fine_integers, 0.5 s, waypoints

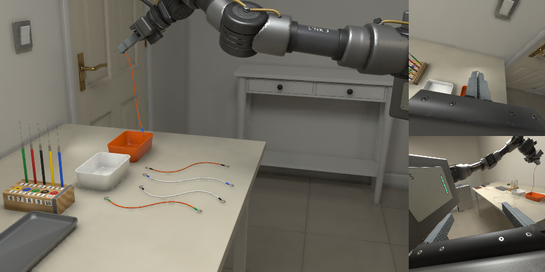R 347 -116 291, -25 97 -7, 97 25 5, 110. L 741 571 332, 66 41 -62, 53 -85 -1, 2. Camera -383 1350 533, 67 -66 -32, -70 -72 1
34726,-11577,29091,-10307,-14115,-10319,11000,74095,57079,33237,-25321,-7145,-12155,249

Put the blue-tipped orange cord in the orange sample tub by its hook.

34760,-11558,29078,-10324,-14104,-10327,11000,75317,58544,33081,-24924,-7726,-12093,0
